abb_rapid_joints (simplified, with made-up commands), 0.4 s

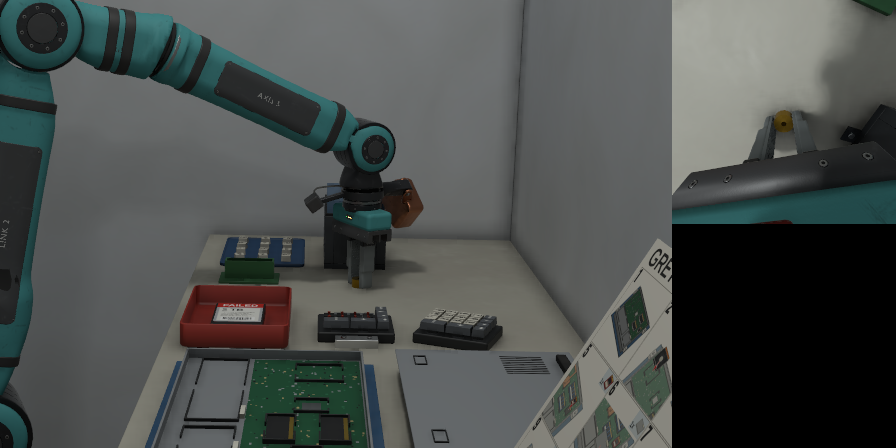R joints -11 5 110 0 65 -8, 667 123 14, 0 0 -100, -33 94 0, 24. Camera 227 -1626 501, 22 95 -21, 98 -22 2
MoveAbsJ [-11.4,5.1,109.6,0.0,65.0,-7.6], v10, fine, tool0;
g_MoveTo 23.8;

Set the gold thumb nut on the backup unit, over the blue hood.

MoveAbsJ [-11.8,4.1,106.4,-0.1,69.3,-9.8], v80, fine, tool0;
g_MoveTo 0.4;
